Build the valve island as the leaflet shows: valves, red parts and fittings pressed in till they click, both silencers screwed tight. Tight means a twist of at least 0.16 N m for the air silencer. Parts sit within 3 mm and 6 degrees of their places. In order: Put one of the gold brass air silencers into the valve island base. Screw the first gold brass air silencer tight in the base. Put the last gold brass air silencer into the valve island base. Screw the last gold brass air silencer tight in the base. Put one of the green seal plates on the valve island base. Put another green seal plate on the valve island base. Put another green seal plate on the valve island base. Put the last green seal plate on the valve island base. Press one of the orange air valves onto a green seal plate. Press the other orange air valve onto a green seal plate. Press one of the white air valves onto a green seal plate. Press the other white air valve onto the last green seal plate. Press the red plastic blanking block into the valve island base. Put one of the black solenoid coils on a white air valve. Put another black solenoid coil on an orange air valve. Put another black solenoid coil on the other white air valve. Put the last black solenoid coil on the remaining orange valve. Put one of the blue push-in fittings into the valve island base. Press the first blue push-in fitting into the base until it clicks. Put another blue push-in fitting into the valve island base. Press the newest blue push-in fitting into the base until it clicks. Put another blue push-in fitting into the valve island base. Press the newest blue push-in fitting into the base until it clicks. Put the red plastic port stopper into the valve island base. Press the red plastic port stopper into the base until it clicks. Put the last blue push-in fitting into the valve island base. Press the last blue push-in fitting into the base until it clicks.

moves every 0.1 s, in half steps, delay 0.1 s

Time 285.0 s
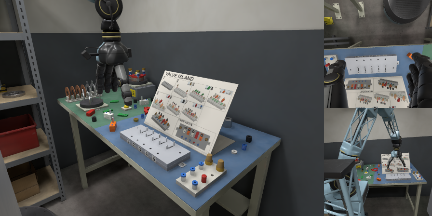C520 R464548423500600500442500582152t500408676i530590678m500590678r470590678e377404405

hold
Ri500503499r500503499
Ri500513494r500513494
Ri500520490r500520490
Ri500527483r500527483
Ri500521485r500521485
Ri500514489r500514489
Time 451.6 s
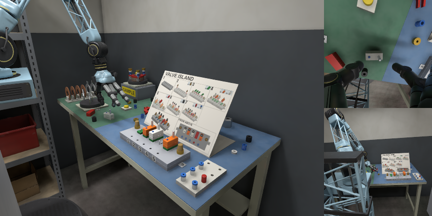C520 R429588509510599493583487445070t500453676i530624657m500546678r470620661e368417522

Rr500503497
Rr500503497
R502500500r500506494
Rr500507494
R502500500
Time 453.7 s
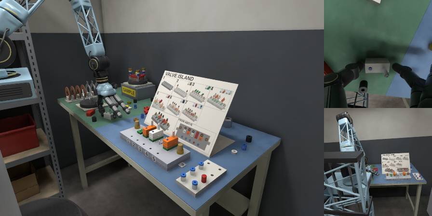C520 R429603510510599493583488445070t500453676i530624657m500546678r470624657e388424521

R500504500t500505500m500495500
hold
Rt500505500m500495500
Rm500495500
Rt500505500m500495500
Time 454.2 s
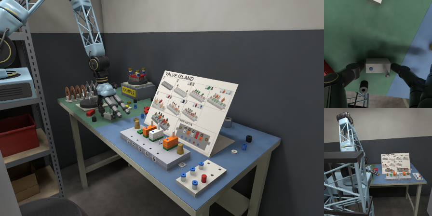C520 R429603510510599494583489446063t500455676i530624657m500541678r470624657e388424520

Rm500495500
Rt500505500m500499500
R502500498t500505500m500501500
R502496498
R504478498t500505499m500492498
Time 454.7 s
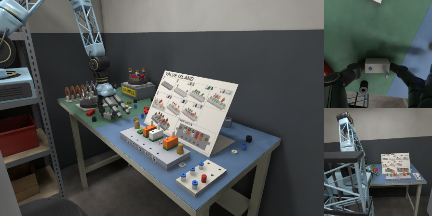C520 R429603510510599494583488445057t500458676i530624657m500538678r470624657e388424520

R509458491500494500500t500516496i500496503m500471492r500496503e452478502
R528444468500478500500t500527492i500493506m500456483r500493506e478464471
R553444443500464502500t500532490i500493506m500453480r500493506e515460442
R569454428500456502500t500534489i500492506m500452479r500492506e536470437
R571466426500454502500i500492506r500492506e544480436
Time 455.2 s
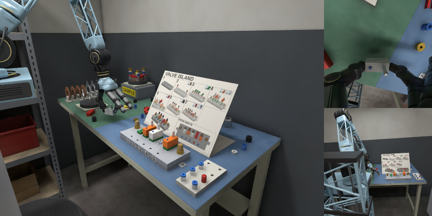C520 R437592502510599496592489461051t500460675i530618663m500534677r470618663e387416511

R568474431500454502500i500492506r500492506e548486437
R569478426500454502500i500492505r500492505e547492445
R569478426500454500500i500492505r500492505e547492443
R569480428500454498500e547494443
R571482426502452498500i500494503r500494504e549498439
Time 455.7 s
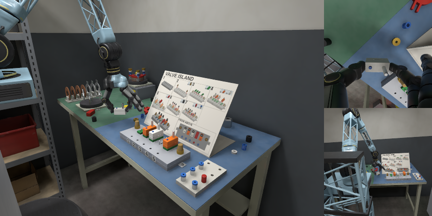C520 R454585483509600500600491503051t500460675i530605671m500534677r470605671e399413495

R573484424502452500500e550500433
R573486424500452500500i500495502r500497502e551502427
R573486424500452498500i500495502r500500499e549504427
R571494426501452496500i500495502e551510431
R566508431501454496500r500500499
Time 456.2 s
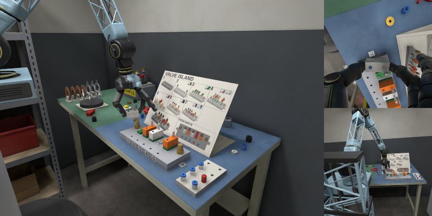C520 R473582464509599505589490545051t500460675i530597675m500534677r470600674e412414478

R560522436501460496500r500496502
R539536459502474498500r500494503
R518540482
R504528498500498498500
R500510502
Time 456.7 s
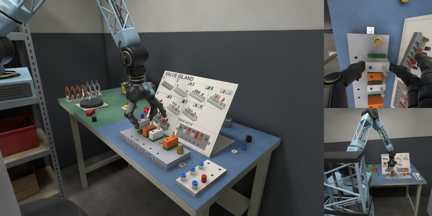C520 R484589453508599508575488565051t500460675i530595676m500534677r470596676e424420467

hold
hold
hold
hold
hold
R498498500
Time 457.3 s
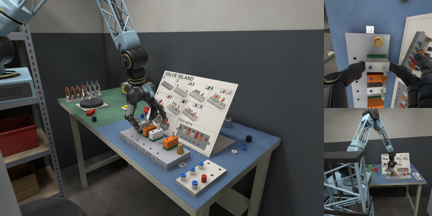C520 R484590453509599508575488565051t500460675i530595676m500534677r470595676e424420467

R498498500500498500500
hold
R500500500
hold
R502500502501500506500
R504500503500500514500
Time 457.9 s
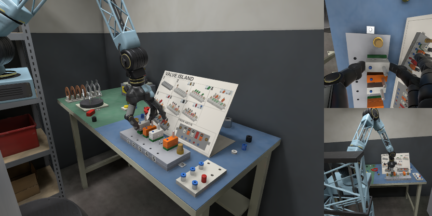C520 R484590453508599509574488566051t500460675i530595676m500534677r470595676e424421467

R507502505500498516500
R504506503
R500510498
R498512498
R500512500
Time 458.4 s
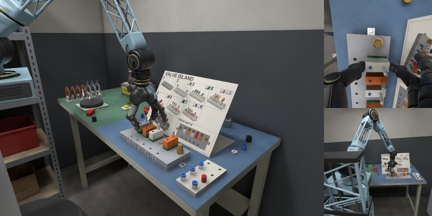C520 R484592454501600509574494567051t500460675i530595676m500534677r470595676e427424471

R500510500
R500510500
R500516500
R500520500
R500524500
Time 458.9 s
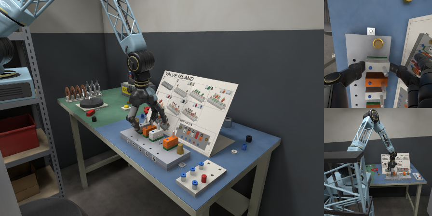C520 R484593454501600509574494567051t500461675i530595676m500535677r470595676e428425470

R502524500
hold
R502520500
R502516500
R502512500
R502506500
R502502500
R502498500e499500508
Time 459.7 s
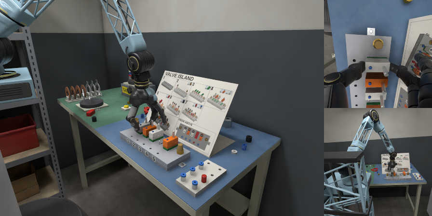C520 R484593454501600509574494567051t500460675i530595676m500534677r470595676e428425470

Re499500508
R502498500
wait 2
R502500500t500519496m500472492
Rt500502500m500497500
Rt500499500m500500501
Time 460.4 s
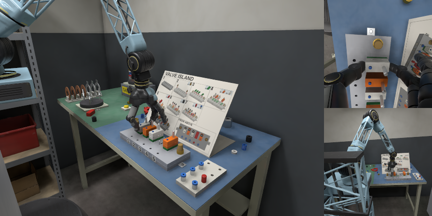C520 R484592454501600509574494567054t500459676i530595676m500535678r470595676e428425471

Rm500501500
R500500500
R500494500t500500499m500500499
R498474502500502500500t500497499m500504499
R491454507500508500500t500492500i500514493m500510500r500514492
R465448527498528502500t500492500i500520489r500519489
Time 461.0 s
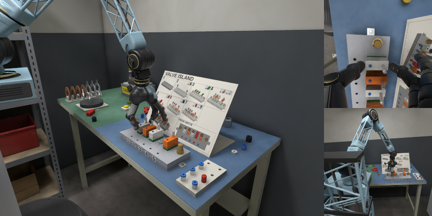C520 R484588454501600509576493565062t500455675i530598675m500540677r470598675e424422472

R440456548499548504500t500496501i500519488m500506501r500523486
R424472564497560506500t500500501i500515489m500501500r500516488e430470570
R420484567497564506500i500511491r500510492e433480575
R420496567497566506500t500502500r500506495e437486573
R418500567497566506500i500504497e438488567
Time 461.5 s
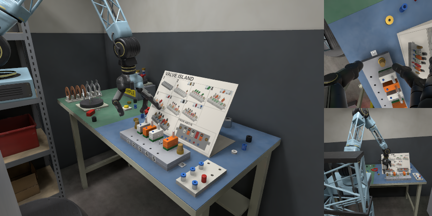C520 R466581469501600506598498518071t500451676i530622659m500545678r470623658e407414488

R418502567497566506500e436492565
R420502567497564504500i500501499e434494563
R422504565499564504500e433496561
R422506565499562504500
R423506562499562504500i500503497
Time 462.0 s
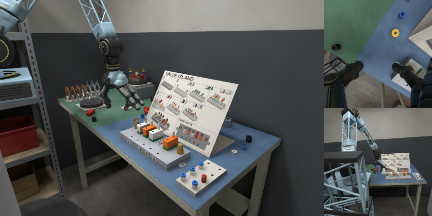C520 R445581486501600504592501460070t500452676i530622660m500545678r470625657e390412503

R423506562496562502500
R423508562496560502500
R425510562498560502500e422510554
R425510562498560502500i500504496e420512553
R425508560498560502500e416512549
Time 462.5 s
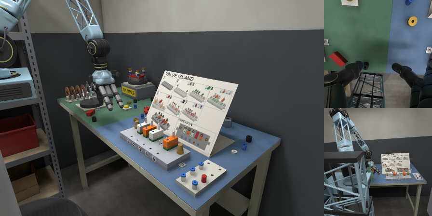C520 R425583502501600501557501418070t500452676i530622660m500545678r470625657e370414517

R425510560496560502500
R427512562498560500500
R425516562498562500500
R423520560498562500500
R431528557498556500500e419534543
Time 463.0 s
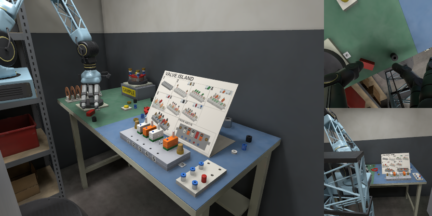C520 R405587518500600498504498400070t500452676i530622660m500545678r470625657e347419528

R451536541498538500500
R475538521500522500500
R493524507
hold
hold
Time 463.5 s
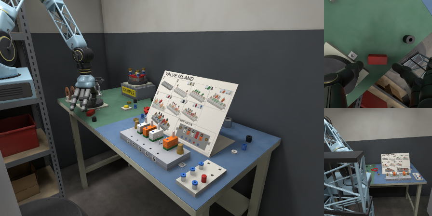C520 R398594524500600498485498401070t500452676i530622660m500545678r470625657e340425535

hold
hold
R500520500
R498540498498498502500
R500550500
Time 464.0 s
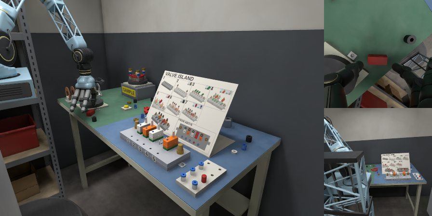C520 R398598523500600497485497401070t500452676i530622660m500545678r470625657e343428538

R500544500e520538530
R500526498e511524519
hold
hold
hold
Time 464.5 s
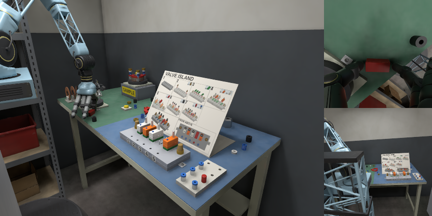C520 R398604523499600497486497401070t500452676i530622660m500545678r470625657e346433542

R500502500t500502500i500503497m500498500
R500502500502500500500t500505500m500495500
R500502500
Rt500505500m500495500
Rt500505500m500495500
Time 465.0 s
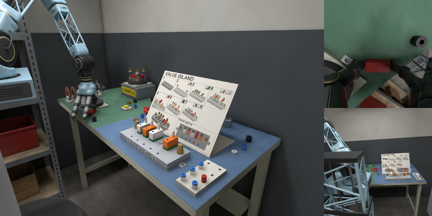C520 R398604524499600498486498401062t500456676i530621660m500541678r470625657e346433542

Rt500505500m500495500
Rt500505500m500495500
Rt500505500m500500501
R500500498t500511498i500502498m500483496r500497502
R500496498t500523494i500499501m500465488r500494505
R500478498t500532489i500495504m500451478r500493506
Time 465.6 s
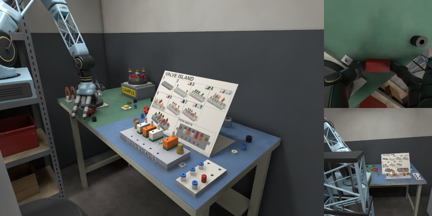C520 R398604523499600498486498401052t500460676i530620662m500536678r470621660e346433542

R503458494t500532489i500493505m500453479r500492506
R519442475500504500500t500533489i500492506m500452479r500492506
R536436453500508500500i500492505r500492506e504454457
R555442430500512500500i500492505r500492505
R567454413498516500500i500493504r500492505
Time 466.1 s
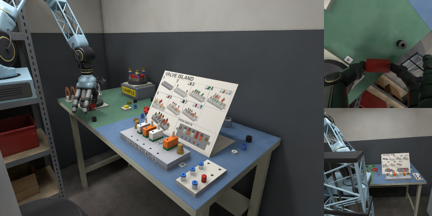C520 R405590515500600498481498402051t500461675i530608670m500535677r470610669e348422531

R578464405498518500500i500493504r500492505e566486477
R580470403498518500500i500493504r500492505e570494483
R580474403500518500500e577500484
R582478405500518500500i500496502
R584480404498518498500
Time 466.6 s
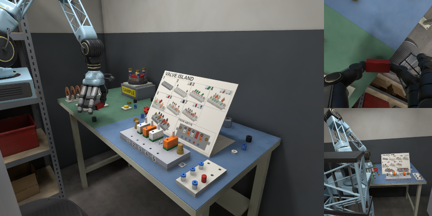C520 R425582490499600499465498406051t500461675i530599675m500535677r470599675e368420525

R587480406498518498500
R585480406498518500500i500498501e583520485
R589482408498518500500e583526487
R589484410500518498500e585528483
R589486410500518498500
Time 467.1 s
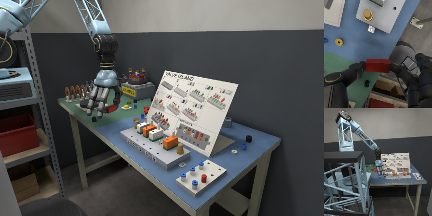C520 R448577466499600498451498413051t500461675i530597676m500535677r470599675e390424520

R591486411500518500500
R594488413498518500500
R596490417498518498500e583542473
R596492419500518498500e583546471
R601496422500518498500
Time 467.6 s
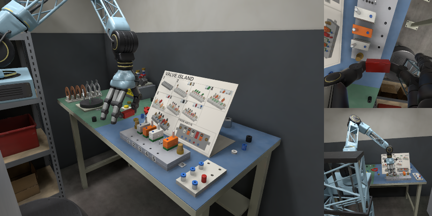C520 R472575444498600498437497422051t500461675i530597676m500535677r470599675e413435513

R605500426500518498500
R609510435500518498500
R608522448500516498500e580568463
R593546472500512498500
R574564492500508498500
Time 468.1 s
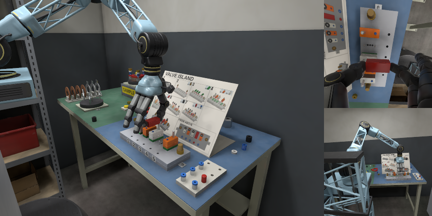C520 R497578429497600498427497432051t500461675i530597676m500535677r470599675e430447504

R543564503
R517552506
R503530506
hold
hold
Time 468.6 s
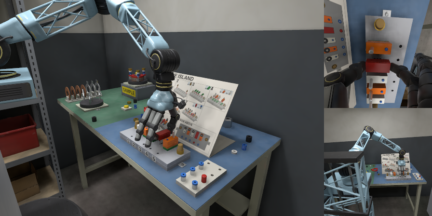C520 R505590429498600498425497434051t500461675i530597676m500535677r470599675e440459501

hold
R500500500
R500504500502500500500
R500508500
R500510500
